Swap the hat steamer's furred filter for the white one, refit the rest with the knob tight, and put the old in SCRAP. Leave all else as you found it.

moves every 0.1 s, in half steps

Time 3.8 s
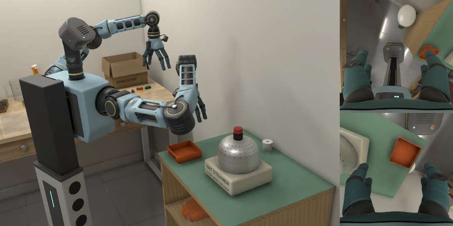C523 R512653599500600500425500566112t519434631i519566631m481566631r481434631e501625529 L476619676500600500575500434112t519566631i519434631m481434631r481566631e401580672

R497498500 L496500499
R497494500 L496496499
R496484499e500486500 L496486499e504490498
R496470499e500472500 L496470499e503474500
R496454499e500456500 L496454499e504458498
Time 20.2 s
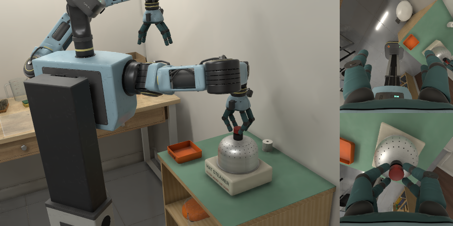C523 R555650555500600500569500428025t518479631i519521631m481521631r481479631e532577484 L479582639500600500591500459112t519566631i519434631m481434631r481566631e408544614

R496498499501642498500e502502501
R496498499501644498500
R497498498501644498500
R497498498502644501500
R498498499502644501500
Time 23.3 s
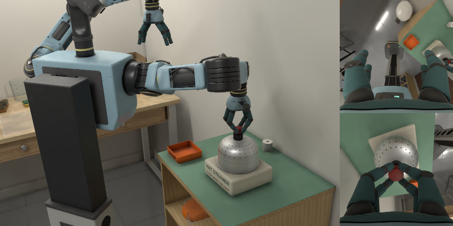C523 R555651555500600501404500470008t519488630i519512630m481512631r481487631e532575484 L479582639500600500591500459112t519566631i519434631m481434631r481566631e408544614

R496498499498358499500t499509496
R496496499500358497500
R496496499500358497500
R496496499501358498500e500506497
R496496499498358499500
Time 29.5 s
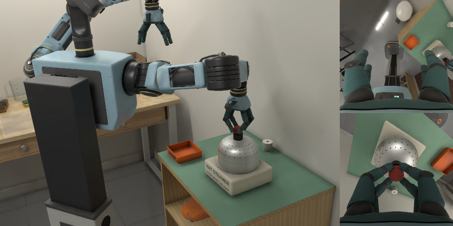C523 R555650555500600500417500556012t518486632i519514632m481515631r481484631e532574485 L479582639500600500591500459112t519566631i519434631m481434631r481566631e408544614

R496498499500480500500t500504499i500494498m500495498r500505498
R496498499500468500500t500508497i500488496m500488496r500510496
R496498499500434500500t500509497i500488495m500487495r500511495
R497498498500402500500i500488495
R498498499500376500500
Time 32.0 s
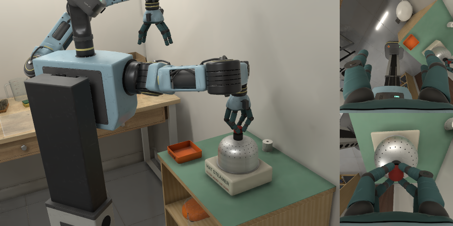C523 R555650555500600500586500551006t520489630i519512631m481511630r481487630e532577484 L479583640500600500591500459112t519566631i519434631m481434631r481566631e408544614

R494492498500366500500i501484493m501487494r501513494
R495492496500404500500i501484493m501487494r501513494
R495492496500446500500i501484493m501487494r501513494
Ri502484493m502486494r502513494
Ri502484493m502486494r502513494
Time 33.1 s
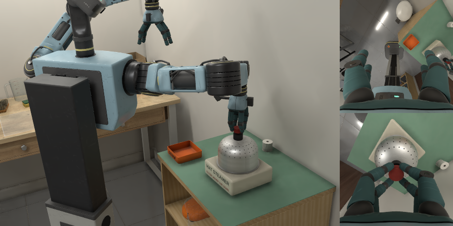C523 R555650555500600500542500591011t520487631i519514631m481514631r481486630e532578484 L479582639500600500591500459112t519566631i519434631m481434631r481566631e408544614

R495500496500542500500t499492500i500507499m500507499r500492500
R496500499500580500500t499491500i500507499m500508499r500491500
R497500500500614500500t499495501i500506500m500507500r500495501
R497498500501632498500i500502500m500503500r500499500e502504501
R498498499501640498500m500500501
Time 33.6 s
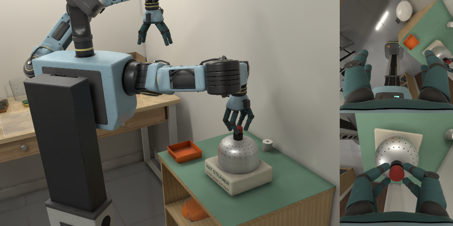C523 R555650555500600500588500548026t519479631i519522631m481522630r481479631e532577484 L479583639500600500591500459112t519566631i519434631m481434631r481566631e408544614

R497498498501642498500i500499500r500501500
R497498498500644500500
R496498499500644500500m500499500
R497498500500642500500e503504502
R497498500501642498500
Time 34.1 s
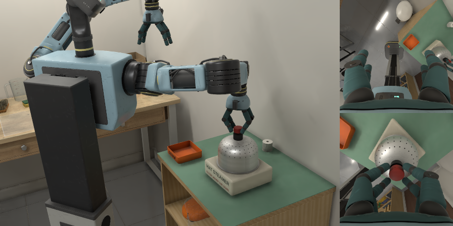C523 R555650555500600500587500451025t519479632i519521631m481521631r481479631e532577484 L479582639500600500591500459112t519566631i519434631m481434631r481566631e408544614

R498498499501642498500
R497498498501644498500
R497498498502644501500
R496498499502644501500e500498500
R498498499500644500500
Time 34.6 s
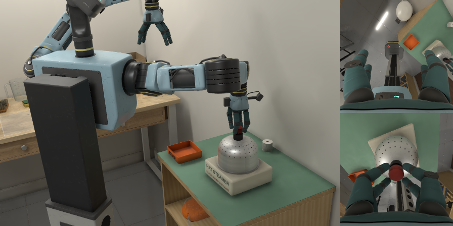C523 R555650555500600500506500400025t519479632i519521631m481521631r481479631e532576484 L479582639500600500591500459112t519566631i519434631m481434631r481566631e408544614

R498498499500642500500
R498498499500642500500e502502501
R496498499500642500500
R496498499500644500500
R496498499500644500500
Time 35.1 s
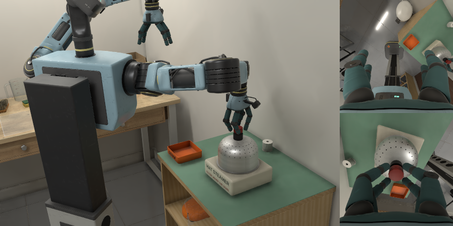C523 R555650555500600500419500442025t519479632i519521631m481521631r481479631e532576484 L479582639500600500591500459112t519566631i519434631m481434631r481566631e408544614

R497498498500644500500e502500501
R498498499500644500500
R498498499500644500500
R498500499500642500500
R496500499500618500500
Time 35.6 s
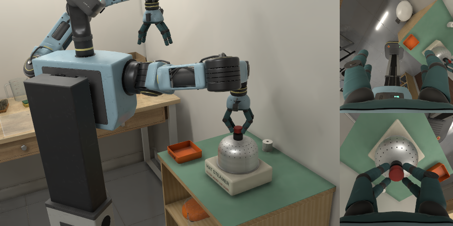C523 R555650555500600500407500537025t519479632i519521631m481521631r481479631e532575485 L479582639500600500591500459112t519566631i519434631m481434631r481566631e408544614

R496498499500576500500
hold
hold
hold
hold
R498500499501498498500t500506499i500495500m500494500r500505500
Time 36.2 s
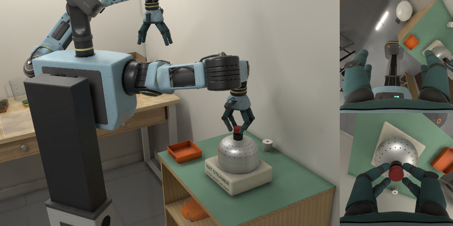C523 R555650555500600500418500558025t519479632i519521631m481521631r481479631e532575485 L479582639500600500591500459112t519566631i519434631m481434631r481566631e408544614

R498500499501496498500i500490500m500490500r500510500
R496498499501492498500t500506500m500495500
R496498499500488500500t500505500i500496500m500495500r500504500
R496498499500480500500t500501500i500499500m500498500r500501500e501508498
R497498498500468500500t500503498i500493497m500492497r500508497
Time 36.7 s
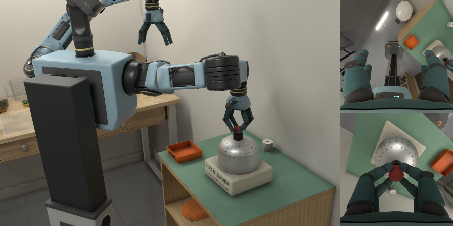C523 R555650555500600500415500553012t519486631i519514631m481515632r481484632e532575485 L479582639500600500591500459112t519566631i519434631m481434631r481566631e408544614

R496498499500434500500t500507497i500487495m500487495r500515494
R497498498500400500500t500509496i500483493m500483493r500519492
R497498498498376499500i500485493r500517492
R497496498500364497500m500486493e500506497
R497496498500360497500
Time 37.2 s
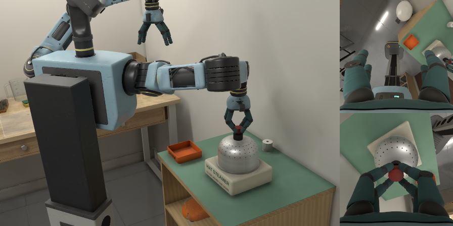C523 R555650555500600500401500490007t519488630i519511630m481512631r481487631e532575484 L479582639500600500591500459112t519566631i519434631m481434631r481566631e408544614

R497496498500360500500r500516493
R497496500500360500500
R497496500498358499500
R496496499498358499500e503506502
R496496499498358499500
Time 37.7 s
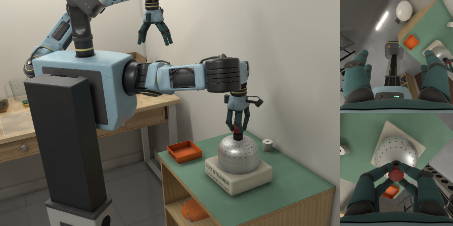C523 R555650555500600500454500411008t519488630i519512630m481512630r481487631e532576484 L479582639500600500591500459112t519566631i519434631m481434631r481566631e408544614

R496496499500358500500
R496496499500358500500
R496496499500358500500e501508498
R496496499500358500500
R496496499500358500500
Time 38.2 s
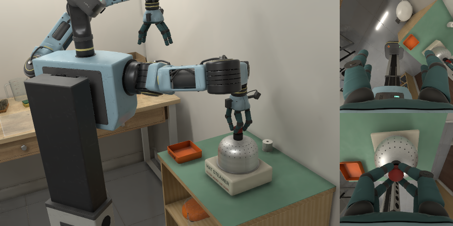C523 R555650555500600500549500413008t519488630i519512630m481512630r481487631e532577484 L479582639500600500591500459112t519566631i519434631m481434631r481566631e408544614

R496496499501360498500
R496496499501360498500
R496494499500358497500e500506497
R494494498498358499500
R494494498498358499500
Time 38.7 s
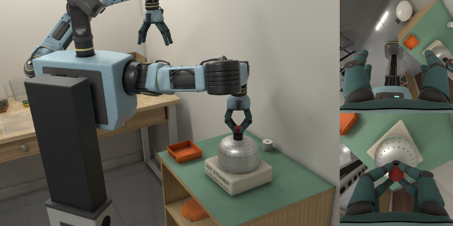C523 R555650555500600500600500493008t519488630i519512630m481512630r481487631e532577484 L479582640500600500591500459112t519566631i519434631m481434631r481566631e408544614

R494492498498358499500
R496494499500358500500
R497496498500360500500e502506501
R497496498500366500500
R496496499498404499500
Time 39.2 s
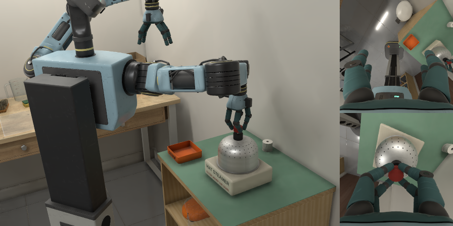C523 R555649555500600501561499579007t519488630i519511630m481512630r481487631e531577483 L479582639500600500591500459112t519566631i519434631m481434631r481566631e408544614

R496496499498446499500
hold
Rt499506498i501489495m501489496r501514494
R497498498500498500500t499504499i501491497m501491497r501511495
Ri501491497m501491497r501511495
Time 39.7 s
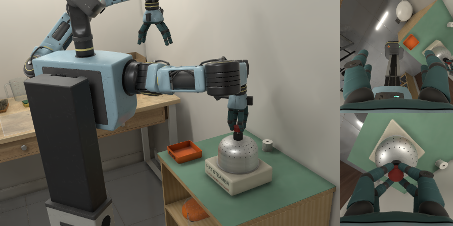C523 R555649555500600500540500592008t519487630i519512630m481512631r481487631e532578483 L479582639500600500591500459112t519566631i519434631m481434631r481566631e408544614

Ri501491496m501491496r501511495
Ri501490496m501490496r501511495
R497492498
R497480498
R501472491500506500500
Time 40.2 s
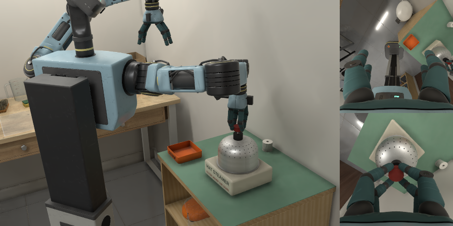C523 R555648555500600500540500592008t519487630i519512630m481512631r481487630e531577483 L479583639500600500591500459112t519566631i519434631m481434631r481566631e408544614

R509472477500514500500
R521480458500526500500
R532490439500536500500
R540502428500544500500
R543514420500546500500e467490474
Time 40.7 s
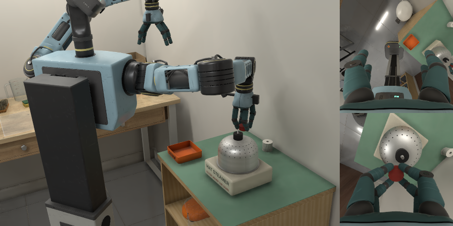C523 R560645547500600500556500583008t519487630i519512630m481512631r481487630e526575479 L479582639500600500591500459112t519566631i519434631m481434631r481566631e408544614

R542526422500548500500e472494477
R541536424500548500500t499505498i501489496m501490496r501512495e479498482
R539546430500548500500t499506497i501488494m501488495r501513494
R536554434498548499500t499507497i501486494m501487495r501515494
R532562439498548499500t499508497i501486493m501486494r501515493
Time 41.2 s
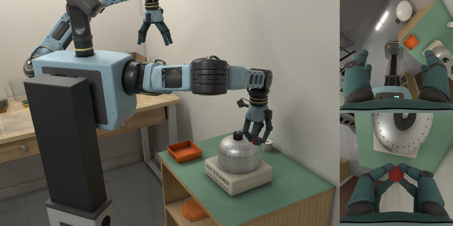C523 R569653532499600501580500559008t519487630i519511630m481512631r481487630e522574475 L479582639500600500591500459112t519566631i519434631m481434631r481566631e408544614

R527570446500548497500i501486494m501486494r501515493
R524576453500548497500i501486494m501486494r501515493
R521580458501548498500i501486494m501486494r501515493
R517582463500548500500
R515586469500548500500e525526516
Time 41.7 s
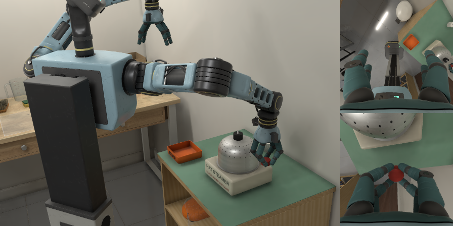C523 R574669522500600501596500529007t519488630i519511630m481512631r481488630e525575477 L479582639500600500591500459112t519566631i519434631m481434631r481566631e408544614

R511588475498548499500
R507590480500548497500
R506590485500548497500
R504590488501548498500
R501584491500544500500
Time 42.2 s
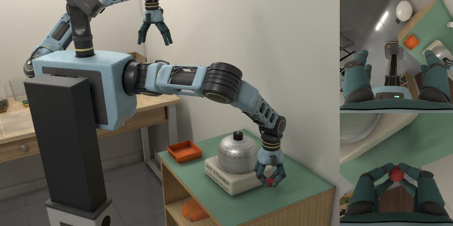C523 R577688518500600500600500495007t519488630i519511630m481512631r481488630e532581483 L479582639500600500591500459112t519566631i519434631m481434631r481566631e408544614

R499574494500538500500
R498560496500528497500
R497546498500518497500
R497530500
hold
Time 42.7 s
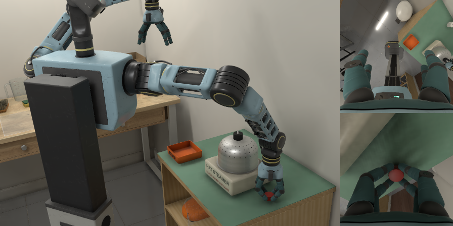C523 R577700518500600500597500476007t519488630i519511630m481512631r481488630e537586489 L479582639500600500591500459112t519566631i519434631m481434631r481566631e408544614

Rt499504498i501491496m501491496r501510496
Ri501491496m501491496r501510496
Ri501491496m501491496r501510496
Ri501491496m501491496r501511496
Rt500504499i501493497m501493497r501508497
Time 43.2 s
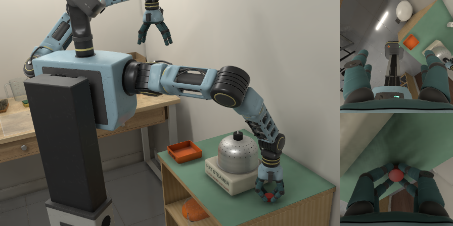C523 R577701518501600500597499476008t519487630i519512630m481512631r481487630e537586489 L479582639500600500591500459112t519566631i519434631m481434631r481566631e408544614

R497500498t500501500i500498499m500498499r500503499
R497502498t500499500i500501500m500501500r500499500
Rt500497500i500503500m500503500r500497500
R497502500t500495500i500505500m500505500r500495500
Rt500481501i500519500m500519500r500481500
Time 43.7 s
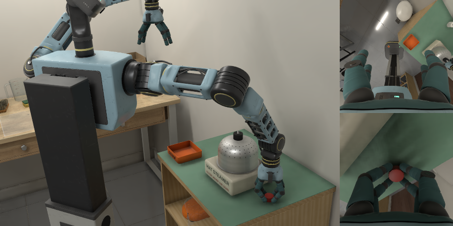C523 R577701518501600500597499476015t519484630i519515630m481515631r481484631e538586490 L479582639500600500591500459112t519566631i519434631m481434631r481566631e408544614

Rt500478501i500525500m500523500r500476500
Rt500486500i500517500m500516500r500484500
Rt500495500i500507500m500507500r500493500
R497498498
R497486498i500499500r500501500
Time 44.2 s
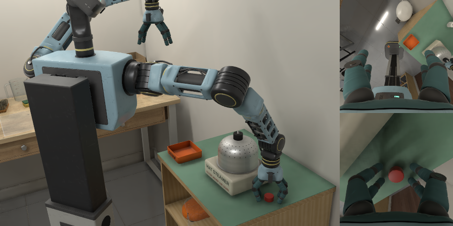C523 R577702518501600500597499476053t519465631i519535631m481535631r481465631e538587490 L479582639500600500591500459112t519566631i519434631m481434631r481566631e408544614

R497466498m500499500
R497438500500508500500e473482466
R496412502502522501500e465470460
R492394504502536501500e457466454
R490382507500546500500
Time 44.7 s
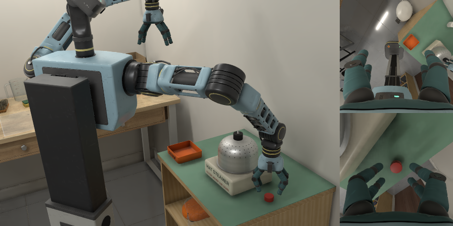C523 R577689518500600500594500467053t519465631i519535631m481534631r481466631e532582483 L479582639500600500591500459112t519566631i519434631m481434631r481566631e408544614

R487378515500548500500
R485378521500550500500
R480380527502550501500
R475382534500550503500e467476478
R470386545500550503500
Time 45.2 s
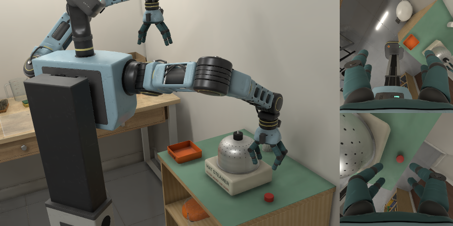C523 R574665523501600500578500437053t519465631i519535631m481534631r481466631e523574477 L479583639500600500591500459112t519566631i519434631m481434631r481566631e408544614

R464392553500550500500
R458400564500550500500
R451412573500550500500
R446426584500548503500
R442444594502548501500
